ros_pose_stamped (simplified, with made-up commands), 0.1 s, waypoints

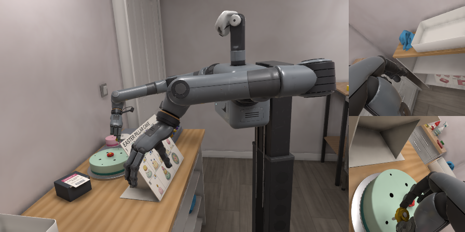R 648 -334 138, 18 7 -98, -1 100 7, 11, tips 15 26 123, 25 63 125, 6 45 63, -14 43 56. L 463 462 327, 0 0 -100, -91 -42 0, 96, tips 17 13 122, 29 -106 123, 6 -107 125, -18 -107 121. Base. Camera 443 1119 671, -9 -95 -29, -99 11 -8
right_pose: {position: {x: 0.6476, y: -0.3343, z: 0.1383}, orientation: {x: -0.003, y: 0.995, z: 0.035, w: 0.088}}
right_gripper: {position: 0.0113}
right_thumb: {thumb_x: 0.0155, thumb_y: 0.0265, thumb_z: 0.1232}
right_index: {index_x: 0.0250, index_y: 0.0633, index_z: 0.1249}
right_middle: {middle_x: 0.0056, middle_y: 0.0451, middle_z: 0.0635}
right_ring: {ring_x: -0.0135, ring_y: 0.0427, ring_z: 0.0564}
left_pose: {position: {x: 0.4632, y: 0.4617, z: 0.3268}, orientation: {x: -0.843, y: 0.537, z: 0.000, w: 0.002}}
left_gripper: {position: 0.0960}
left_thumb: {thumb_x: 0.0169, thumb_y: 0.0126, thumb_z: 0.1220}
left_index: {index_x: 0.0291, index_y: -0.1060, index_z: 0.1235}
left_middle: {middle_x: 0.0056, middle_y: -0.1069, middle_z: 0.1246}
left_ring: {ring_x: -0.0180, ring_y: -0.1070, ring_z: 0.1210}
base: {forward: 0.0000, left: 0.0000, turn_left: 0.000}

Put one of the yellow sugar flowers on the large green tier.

right_pose: {position: {x: 0.6540, y: -0.3310, z: 0.1183}, orientation: {x: -0.003, y: 0.995, z: 0.033, w: 0.092}}
right_gripper: {position: 0.0000}
right_thumb: {thumb_x: 0.0188, thumb_y: 0.0421, thumb_z: 0.1193}
right_index: {index_x: 0.0240, index_y: 0.0483, index_z: 0.1199}
right_middle: {middle_x: 0.0056, middle_y: 0.0452, middle_z: 0.0634}
right_ring: {ring_x: -0.0134, ring_y: 0.0422, ring_z: 0.0568}
left_pose: {position: {x: 0.4631, y: 0.4616, z: 0.3266}, orientation: {x: -0.843, y: 0.537, z: 0.000, w: 0.002}}
